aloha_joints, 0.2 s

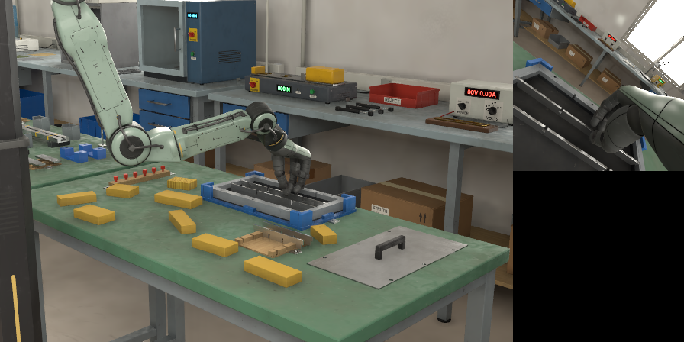R joints 14 12 91 19 -67 -29, 663 -60 50, 8 1 -100, 97 23 8, 7, tips 19 43 148, 30 70 149, 8 70 149, -14 52 68. Torso joints 751. Base. Camera -472 -1691 624, 51 82 -26, 85 -53 0
[0.241, 0.216, 1.594, 0.333, -1.164, -0.505, 0.06, 0.019, 0.043, 0.148, 0.030, 0.070, 0.149, 0.008, 0.070, 0.149, -0.014, 0.052, 0.068, 0.751, 0.000, 0.000, 0.000]

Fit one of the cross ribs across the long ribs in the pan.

[0.294, 0.209, 1.700, 0.353, -1.277, -0.519, 0.22, 0.019, 0.034, 0.148, 0.030, 0.079, 0.149, 0.008, 0.079, 0.149, -0.014, 0.050, 0.074, 0.751, 0.000, 0.000, 0.000]
